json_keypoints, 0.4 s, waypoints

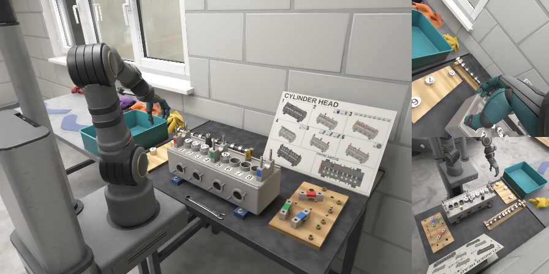R 350 212 1019, 0 -1 -100, 100 5 0, 50, tips 12 8 104, 20 70 105, 6 71 105. Base. Camera -276 -609 1433, 66 61 -44, 66 -75 -5
{"arm": {"points": [350.5, 212.8, 1138.6, 315.5, 210.2, 1018.7, 385.1, 213.6, 1018.5], "thumb": [12.4, 8.0, 104.2], "index": [20.1, 70.0, 105.0], "middle": [5.9, 70.6, 105.1]}, "base": [0.0, 0.0, 0.000]}

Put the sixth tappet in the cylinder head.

{"arm": {"points": [328.9, 305.6, 1107.3, 294.1, 303.0, 987.3, 363.5, 309.1, 987.3], "index": [20.1, 69.9, 105.0], "middle": [5.9, 70.7, 105.1]}}
